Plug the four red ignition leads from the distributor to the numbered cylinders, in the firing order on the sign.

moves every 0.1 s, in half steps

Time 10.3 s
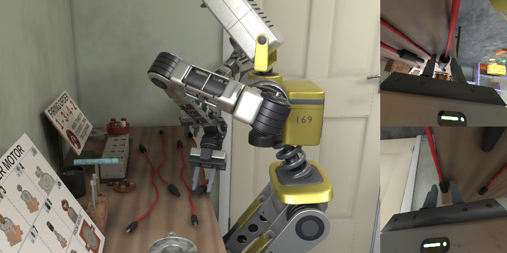C517 R500634662487588546404500473030e554558683 L508634527479572434595500470035e483544527

hold
hold
R500500500500500500470 L499504499500500500465
hold
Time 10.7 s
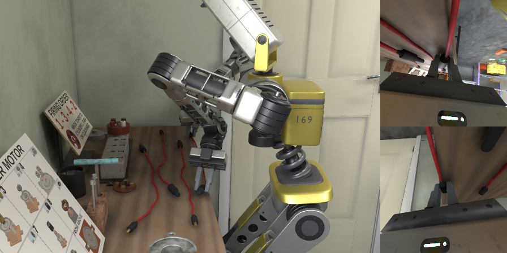C517 R500634662487588546404500473015e554558683 L508634527479571433595500470019e483544527

L499504499
hold
R500496500 L499500499
R500490500 L499492499e493502486
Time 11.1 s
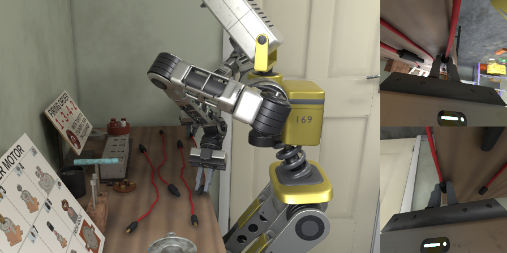C517 R500634662487588546404500473015e554557683 L508634527479572433595500470015e483544527

R500478500 L500478500503500500500e488502471
R499464501499502501500 L500464500e491492468
R495456503495504503500 L496458504506498502500
R493454507488508505500 L494458510513496503500
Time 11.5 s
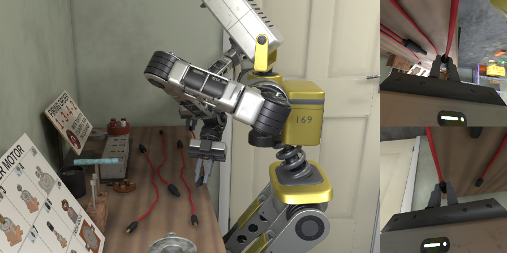C517 R499626662486589543403497475015e555547681 L507626528479574436596502471015e482542520

R489456512479512508500 L490462515520492502500
R482458514475516513500 L484468521526490504500
R475462513471518515500 L479472524530488505500
R472464510471518515500 L473472527530488505500
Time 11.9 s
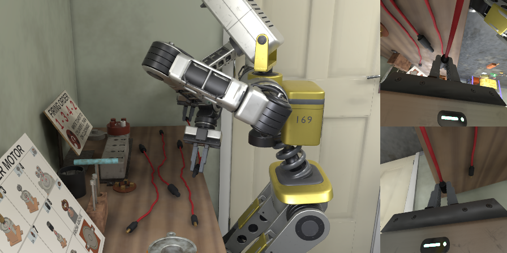C517 R495617665481594527402484489015e564535677 L503619532481585451597510480015e482534509

R469464508471518515500 L471474527530490505500
R466466508471518515500 L468474530530490505500
R463470505471518515500 L465476533530488505500
R462472501471518515500 L463478536530488505500
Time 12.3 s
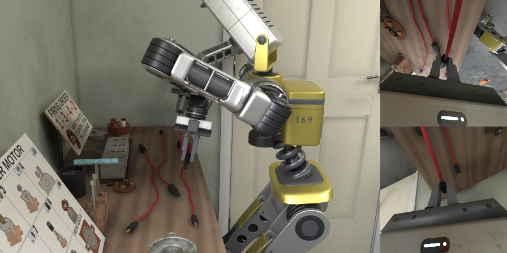C517 R487610666473596509404473507015e569536676 L496613539481594470598517492015e483531496

R459472498471518515500 L461480538530490505500
R456472496471518515500 L459480541531490504500
R454474491471518515500 L456480541531488504500
R453476490471518515500 L454482542530488505500
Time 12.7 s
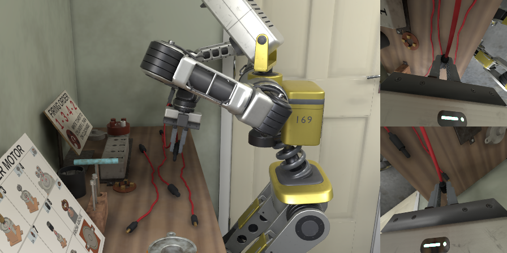C517 R479605665464593495409467524015e569541679 L488610547481597488598520503015e483532487

R452478487471518515500 L452484545532488507500
R449480485471518515500 L451484550532490507500
R448482481473520516500 L448486553530490505500e498508487
R446482479473520516500 L447486554530488505500
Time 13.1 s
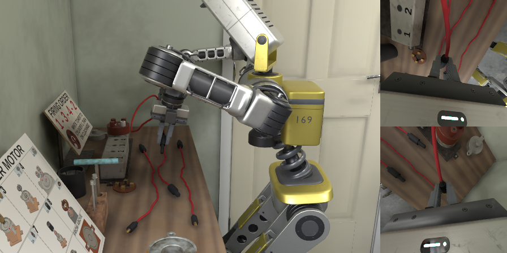C517 R467600662451585480419464547015e566548681 L476606559476596511596522517015e483534484

R446484476471518515500 L445486556532488507500
R444486472471518515500 L443488559532490507500
R443488471471518515500 L440490562531490504500
R440488468471518515500 L439492566531488504500
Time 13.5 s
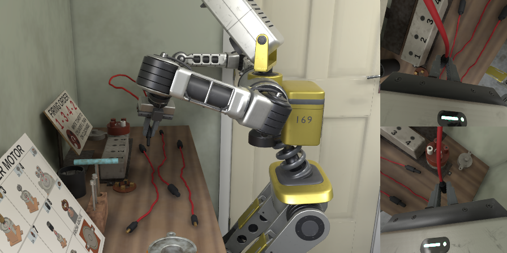C517 R454596656439573470431468565015e560559683 L463603572471591531593519531015e481539484

R440490465473518516500 L438492568532488507500
R438490461473518516500 L438494570532488507500
R438492458471518515500 L436494572532490507500
R436494457471518515500 L435496576530490505500e487530539
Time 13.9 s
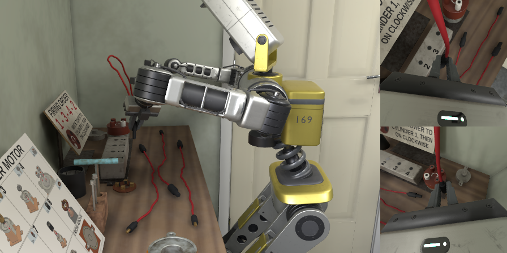C517 R441595647427559465444477579015e551577683 L449602588464580548589514542015e477546490

R439496457473518516500 L436498572530488505500e488530540
R445500462474518514500 L440500562529490507500
R453504472475516513500 L448502547527490505500
R459506483475514513500 L457504534526490504500
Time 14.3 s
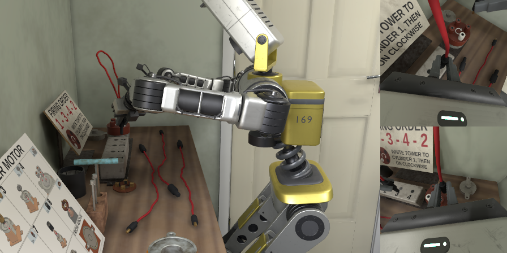C517 R429595640417543465456489589015e542588679 L437602600458567561585507552015e475553497

R464508489478514513500 L463506524524492506500
R467508492479514511500 L466508518523492504500
R474506493482510508500 L471508512519494503500
R483504498489508506500 L482506508511496502500
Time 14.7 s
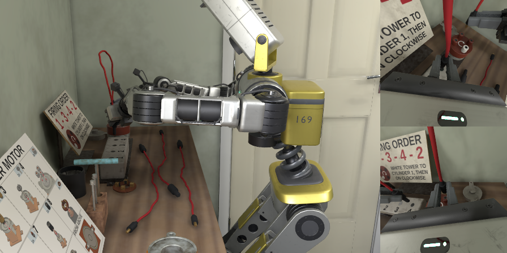C517 R422596639411532467465499594015e539596675 L430604604453556568582501557016e474561498

R490504499495504503500 L490504505506496502500
hold
R500502500
hold
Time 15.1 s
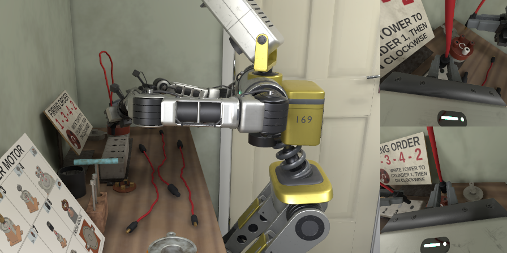C517 R422597638411531467466500594015e538597674 L429604605451555568582500558019e474563498

hold
hold
R501502499501500499500 L500502500
R503504497503500497500 L503506500499500499500
R504508496502500494500 L506510502497502497500
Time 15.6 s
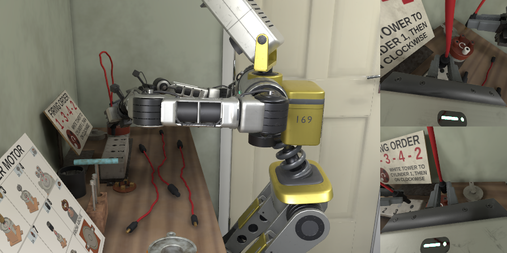C517 R422597638411532468466500594016e538597674 L429605605452555568582500558020e474564498

R505514494501500493500 L509514502496502496500
R504516496502500494500 L507516504496500496500
R503518497502500494500 L506516502e500498506
R501518499 L504520501499500499500
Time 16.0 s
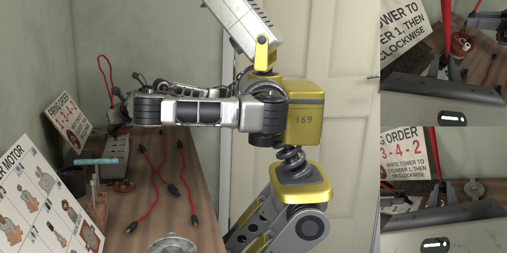C517 R423601637413537468466500594016e538597674 L431608605453558567582500557021e474564500

R499518499 L500522500
R499522499 L497526500499500499500
R499524499501500499500 L497530500
R496532499 L496536499499500499500
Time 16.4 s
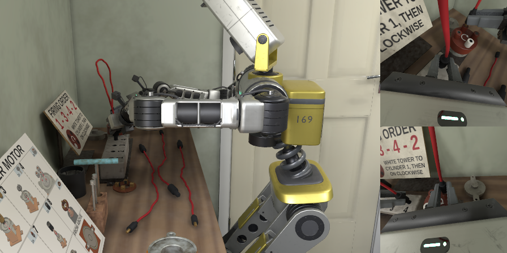C517 R423603637412536468466500594016e539598674 L431612605454559567582500557021e474566500

R496538499501500496500 L494544498497500497500
R494544498501500493500 L494546498
R491552498 L493558499494498495500
R491556498 L492552501
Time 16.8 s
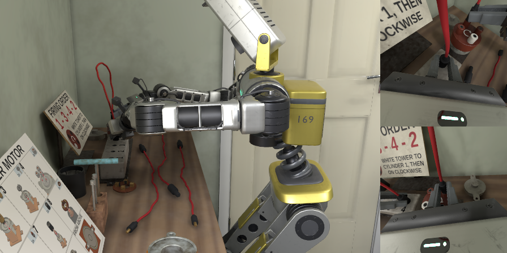C517 R423605637412535469466499594016e539599673 L431616605454558567582500557021e474570501

R490552496501500490500 L492552501
hold
R490550496 L492550501
R491542498 L493542499
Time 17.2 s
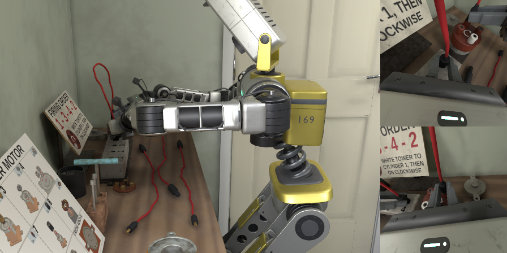C517 R423605637412535469466499594016e539600673 L431616605453558567582500557021e474570501

R494532498501498490500 L494532500496500496500
R496518499501498493500 L497518500e500496500
R499506499498500496500e500496503 L499506499497498497500e499490499
R500498500500500497500 L500498500499498499500e500492500
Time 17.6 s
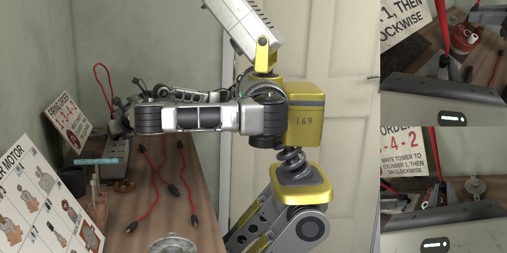C517 R423605637412536468466500594016e539599674 L431616605454558567582500557021e474569500

R500494500 L501494499e500488500
R500492500500500500500 Le500494500
hold
hold
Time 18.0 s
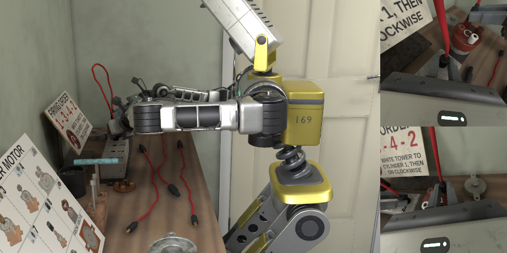C517 R423605637413537468466500594016e539598674 L431616605453558567582500557021e474569500

hold
Re502488507
Re502468515
Re501456520
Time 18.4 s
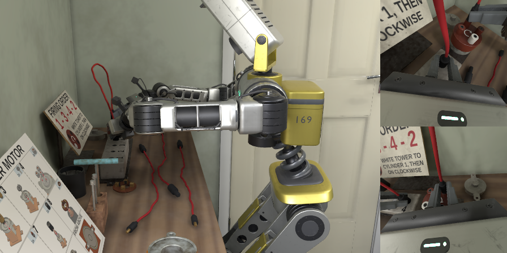C517 R423605637413538468466500594016e539595675 L431616605453559566582500558021e474569500

Re500454518
Re501454517
Re499460513
Re499466510
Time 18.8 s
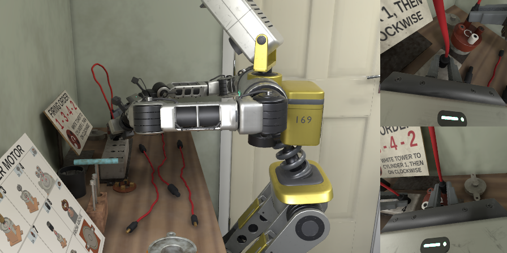C517 R423605637413538468466500594016e539586679 L431616605453559566582500558021e474569500

Re501468508
Re499468507
Re498470506
Re500472506
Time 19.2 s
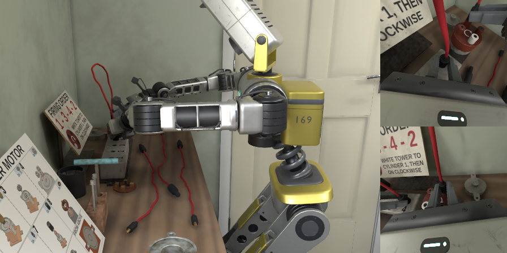C517 R423605637413538468466500594016e538579680 L431616605453559566582500558021e474569500

Re499474504
Re497476503
hold
hold
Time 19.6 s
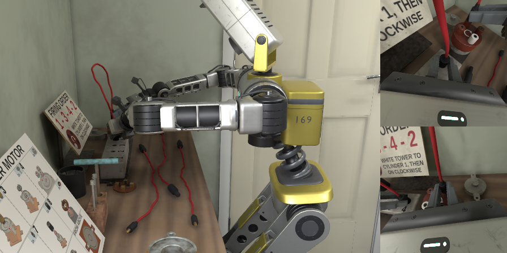C517 R423605637413538468466500594016e537575681 L431616605454559566582500558021e474569500

R501496501 L501496499
R500508500501500501500 L501510499500500500500
R499520499501500499500 L499522499499500499500
R499514499501500499500 L499516499
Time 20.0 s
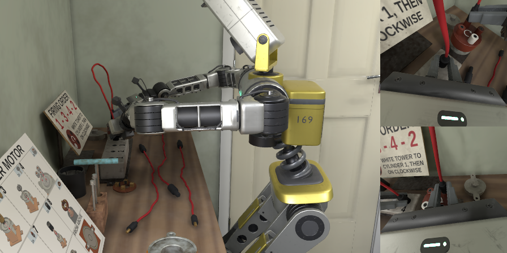C517 R423605637412537469466499594016e537575680 L431616605453558567582500558021e474569501

R500504500499500499514 L500506500499500499515
hold
R500502500 L501504499
L501502499
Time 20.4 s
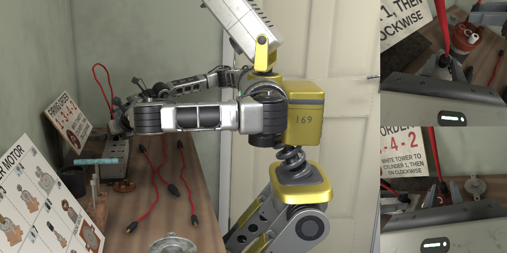C517 R422605637413537468466500594030e537575681 L431617605454559566582500558036e474570501

L500500497500500500500
R509500502 L502496494
R519494506 L508490488
R532484512 L516478479
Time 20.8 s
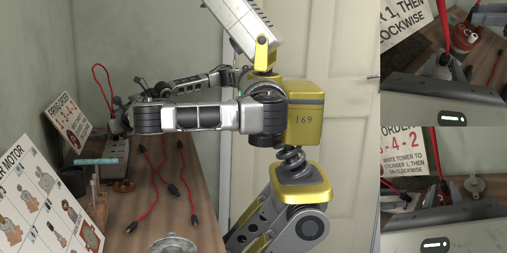C517 R425604638413537468466500594030e539575681 L432615603453559566582500558036e474569499

R542478516503498500500 L521472473e499474467
R546476511510494498500 L525472466496502499500
R546482506517490493500 L532474461490504499500
R542488497522486490500 L537482455483508501500
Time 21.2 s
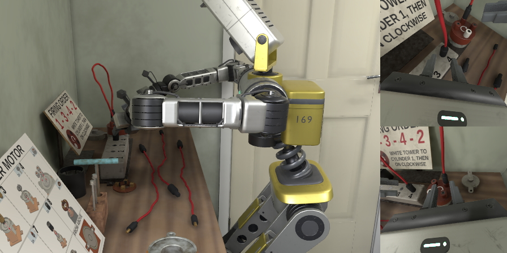C517 R435600640416543467461493592030e548570683 L438609596455562564583502556036e475562491

R536492492526482488506 L539488449476512500494
R533494489529482488500 L540492442472512499500
R533496489530482487500 L541494435470512500500
R533496487530482487500 L541496429470512500500e518452462
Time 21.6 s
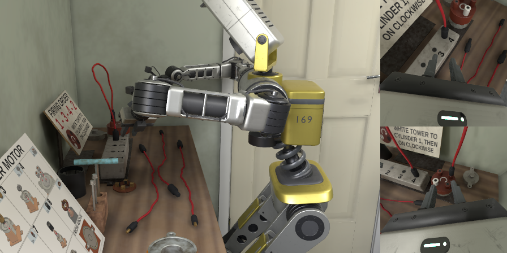C517 R443598638425557468448478582036e551568684 L447607582460574554588514546030e477552483

R532498485530480487500 L539498422472512499500e522454460
R527498484530480487500 L537498418472512499500
R525498484530482487500 L534498416470512500500
R525502484529482488500 L531500413472512499500
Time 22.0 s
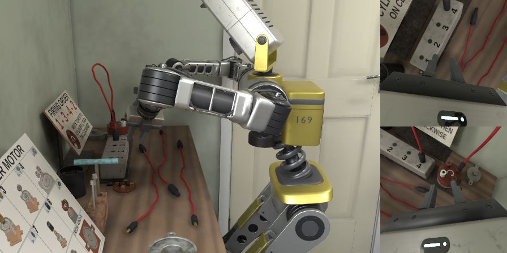C517 R448598635434570472436468569036e548567683 L454607567463583543591522536030e482544473

R525504484529482488500e476492497 L530502412472512499500
R522506482530482487500e469492496 L526502411473512500500
R519506482530482487500e464496495 L524504409473512500500
R516510482530482487500 L521508409472510499500
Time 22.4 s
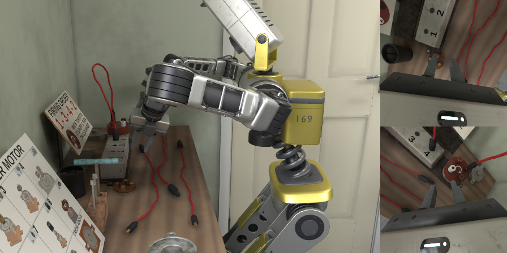C517 R453600631446582482422460549036e542566682 L461607544466590526594529521030e489540462

R514510481530480487500 L519506410473510500500
R513514479529480485500 L517508408473510500500
R512516481529482488500 L516510407473510500500e540498455
R507518483529482488500e452494482 L513512410473512500500e540500458
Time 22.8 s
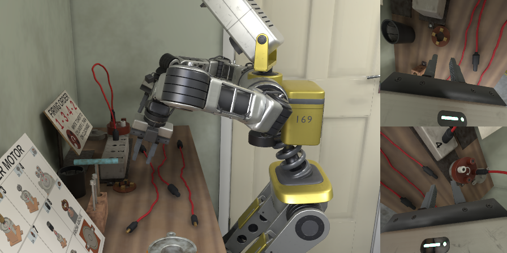C517 R456603626456590494413460527036e532566680 L464609524467594511594532507030e497540452

R506520481530482487500 L510512410473512500500e539506459
R503522481530482487500 L507516407472510499500e536510462
R503526481529482488500 L506518409472510499500e535512467
R502530483530482487500 L506520412472512499500e532522470
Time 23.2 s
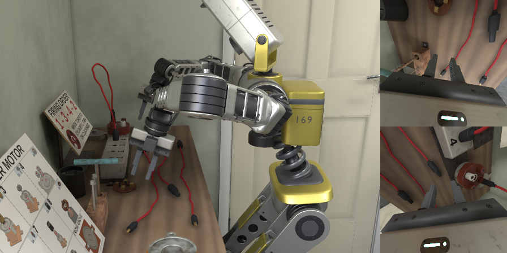C517 R457608622465593510407465506036e521565675 L465613504468594494594532492030e505542443

R498530485530482487500 L503522415470512500500e528534469
R495534485529482488500 L498528418470512500500e524542470
R495536485529482488500 L495528424470512500500e520542475
R493540486530480487500 L494530431470512500500e516536479
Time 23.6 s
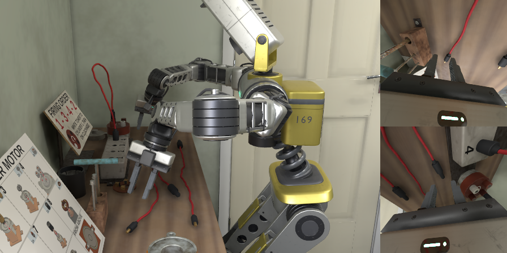C517 R456616619472592526404475486036e510566667 L465619487466591477593529476030e511550436

R491542486529480488500 L493532438472512502500e511534488
R491542489525484490500 L493528451476510500500e504526496
R494536492522488490500 L494522465482506500500e499520499
R497524495515492495500 L495514482489504501500e497516500
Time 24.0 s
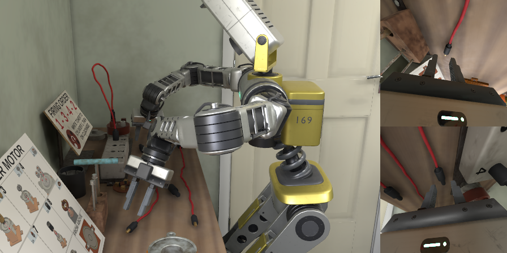C517 R454624617475588540405487471036e501569659 L464624477464586464591524466030e512556434

R497514497507494498500 L498508493e500512500
Le501508499
R500502500500500500500 L500500500
hold
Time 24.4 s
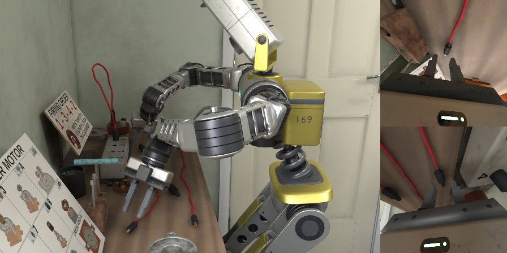C517 R454625617475588541406488469036e500569658 L463625477463586464591524465030e513558434

hold
hold
R500504500 L500506503
R500512500 L500514503
R501524499 L500522503
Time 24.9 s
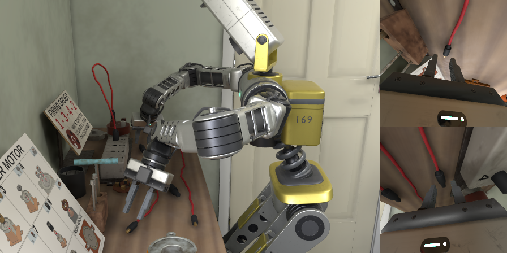C517 R454626617475588541406488469036e500570658 L463626477463586464591524465030e512558434

R503530497 L500528503500498500500
R503528497 L500528503
R501522499 L500524503
R501516499 L499514501
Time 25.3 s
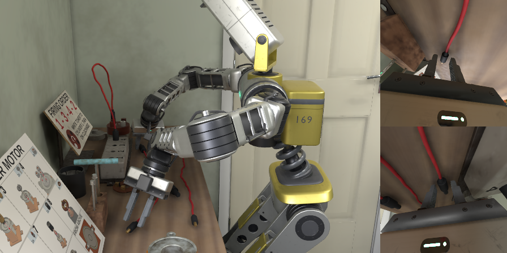C517 R454632616475588541406488470036e500572657 L463632478464586464591524466030e509560435

R500508500500502500500 L499508501
R500504500
hold
R500500500
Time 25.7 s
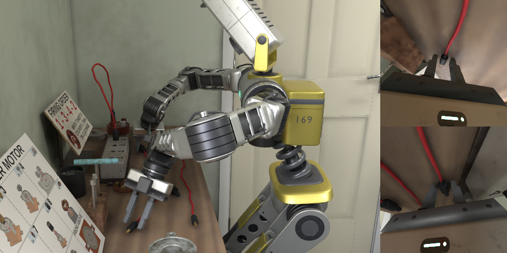C517 R454634616476588542405488470036e500573657 L463633478464586464591524466030e509561436

R500500500500500500465 L500500500500500500470
hold
hold
hold
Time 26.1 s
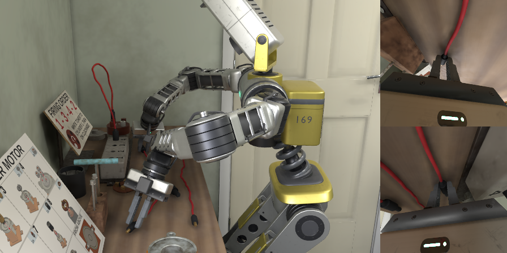C517 R454634616476588542405488470017e500573657 L463633478464586464591524466014e509561436

R500498500 L500498500
R500492500 L500492500
R501482501497500500500 L501484501
R502470504493504502500 L504470504506496500500
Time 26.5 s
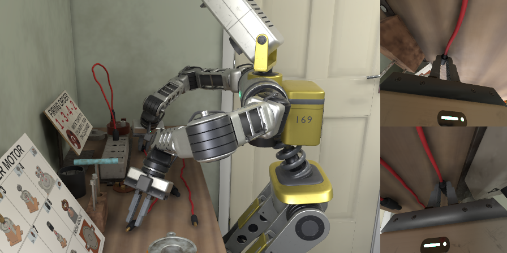C517 R455632616476588541405487470015e500572657 L463631478464586464591524466014e509560435

R505460507486508504500 L507458507513492501500
R508456509479512506500 L512452513520488502500
R508458509472516507500 L515452519524484500500
R505460510468518509500 L517452523527480500500
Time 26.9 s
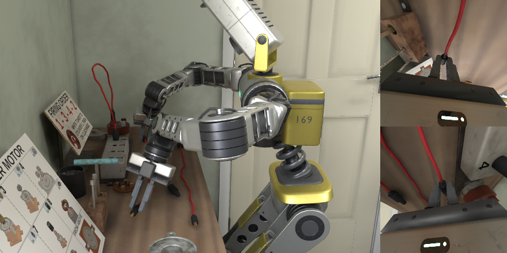C517 R456624618475591532404481479015e506569664 L465623480465589471593528475014e515558432

R505462507466518508500 L517454526528480501500
R504462504466518508500 L515456529528482501500
R501464501468518509500 L510458531528482501500
R500468497468518509500 L511462533528480501500
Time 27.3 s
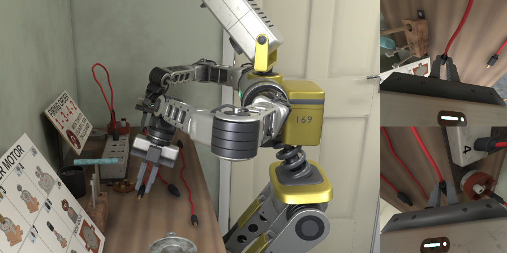C517 R457614619471595510404471501015e516568671 L469612487468594488595532498014e520557430

R497472495468518509500 L509464535528480501500
R492472491466518508500 L507466538530482502500
R491474486466518508500 L503468542530482502500
R490476484468518509500 L498470544528480501500e499486501
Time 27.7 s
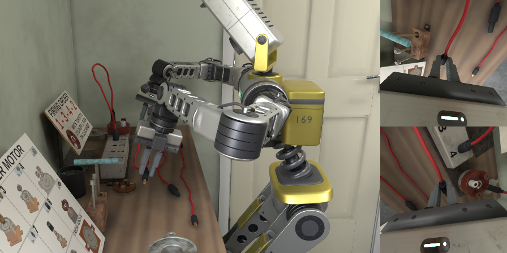C517 R455608617465593491408467522015e522568675 L471604495468595504593531519014e522557429

R487478481468518509500 L496472547528480501500
R486480477468518509500 L496474550528482501500
R484482473468518509500e513496506 L493478553530482502500
R481484467466518508500e507498504 L488480556530482502500
